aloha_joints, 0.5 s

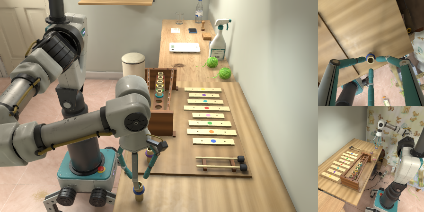R joints 134 102 -115 112 -94 103 -21, 359 -493 97, 0 0 -100, -85 -52 0, 34, tips 0 -24 200, 20 12 200, -20 12 199. Torso joints 251. Base. Camera 433 -977 699, -2 82 -57, 100 3 0
[2.337, 1.788, -2.006, 1.953, -1.633, 1.795, -0.364, 0.20, 0.000, -0.024, 0.200, 0.020, 0.012, 0.200, -0.020, 0.012, 0.199, 0.251, 0.000, 0.000, 0.000]

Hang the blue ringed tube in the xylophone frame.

[2.317, 1.802, -2.068, 1.960, -1.665, 1.719, -0.365, 0.20, 0.000, -0.023, 0.200, 0.020, 0.012, 0.200, -0.020, 0.011, 0.199, 0.251, 0.000, 0.000, 0.000]
